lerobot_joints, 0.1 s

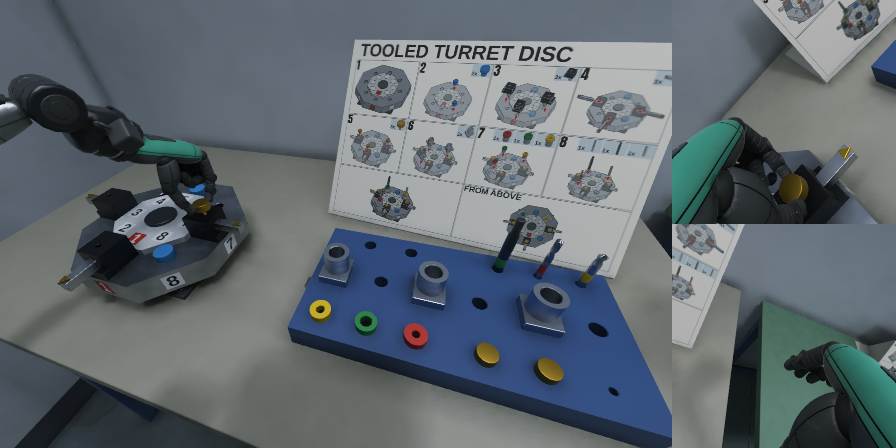R joints 116 87 -56 118 84 -112 48, 372 -401 306, 0 1 -100, 90 -43 0, 96, tips 15 -12 123, 21 106 124, 4 106 125, -13 107 122, -28 104 102. L joints 88 95 -70 115 92 -61 5, 469 388 103, 1 0 -100, -96 27 -1, 13, tips 17 -26 125, 16 -64 125, 6 -45 69, -10 -42 62, -21 -40 57. Torso joints 219. Base. Head 17 32. Camera 153 27 383, 72 25 -65, 29 -96 -5
{"right_j1.pos": 115.7, "right_j2.pos": 87.2, "right_j3.pos": -55.8, "right_j4.pos": 118.0, "right_j5.pos": 84.0, "right_j6.pos": -112.4, "right_j7.pos": 48.2, "right_grip.pos": 100, "right_thumb_x.pos": 15.0, "right_thumb_y.pos": -12.0, "right_thumb_z.pos": 123.1, "right_index_x.pos": 21.1, "right_index_y.pos": 105.6, "right_index_z.pos": 124.2, "right_middle_x.pos": 4.0, "right_middle_y.pos": 106.3, "right_middle_z.pos": 125.3, "right_ring_x.pos": -12.5, "right_ring_y.pos": 106.7, "right_ring_z.pos": 121.6, "right_little_x.pos": -28.1, "right_little_y.pos": 104.4, "right_little_z.pos": 102.2, "left_j1.pos": 88.3, "left_j2.pos": 95.4, "left_j3.pos": -70.4, "left_j4.pos": 115.1, "left_j5.pos": 91.6, "left_j6.pos": -60.6, "left_j7.pos": 5.0, "left_grip.pos": 13, "left_thumb_x.pos": 16.8, "left_thumb_y.pos": -26.5, "left_thumb_z.pos": 124.5, "left_index_x.pos": 15.6, "left_index_y.pos": -63.8, "left_index_z.pos": 125.0, "left_middle_x.pos": 6.5, "left_middle_y.pos": -44.6, "left_middle_z.pos": 69.4, "left_ring_x.pos": -9.9, "left_ring_y.pos": -41.6, "left_ring_z.pos": 62.3, "left_little_x.pos": -21.0, "left_little_y.pos": -40.4, "left_little_z.pos": 56.5, "t1.pos": 218.7, "forward.pos": 0.0, "left.pos": 0.0, "turn_left.pos": 0.0, "pan.pos": 17.2, "tilt.pos": 31.8}

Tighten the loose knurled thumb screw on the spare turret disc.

{"right_j1.pos": 115.7, "right_j2.pos": 87.2, "right_j3.pos": -55.8, "right_j4.pos": 118.1, "right_j5.pos": 84.0, "right_j6.pos": -112.4, "right_j7.pos": 48.2, "right_grip.pos": 100, "right_thumb_x.pos": 14.9, "right_thumb_y.pos": -12.0, "right_thumb_z.pos": 123.1, "right_index_x.pos": 21.1, "right_index_y.pos": 105.6, "right_index_z.pos": 124.3, "right_middle_x.pos": 3.9, "right_middle_y.pos": 106.3, "right_middle_z.pos": 125.3, "right_ring_x.pos": -12.6, "right_ring_y.pos": 106.7, "right_ring_z.pos": 121.6, "right_little_x.pos": -28.1, "right_little_y.pos": 104.3, "right_little_z.pos": 102.2, "left_j1.pos": 88.3, "left_j2.pos": 95.4, "left_j3.pos": -70.4, "left_j4.pos": 115.1, "left_j5.pos": 91.6, "left_j6.pos": -60.6, "left_j7.pos": 4.9, "left_grip.pos": 0, "left_thumb_x.pos": 12.8, "left_thumb_y.pos": -40.0, "left_thumb_z.pos": 122.5, "left_index_x.pos": 19.1, "left_index_y.pos": -51.8, "left_index_z.pos": 122.0, "left_middle_x.pos": 6.4, "left_middle_y.pos": -44.6, "left_middle_z.pos": 69.5, "left_ring_x.pos": -9.9, "left_ring_y.pos": -41.6, "left_ring_z.pos": 62.5, "left_little_x.pos": -21.0, "left_little_y.pos": -40.5, "left_little_z.pos": 56.1, "t1.pos": 218.7, "forward.pos": 0.0, "left.pos": -0.1, "turn_left.pos": 0.0, "pan.pos": 17.1, "tilt.pos": 31.8}
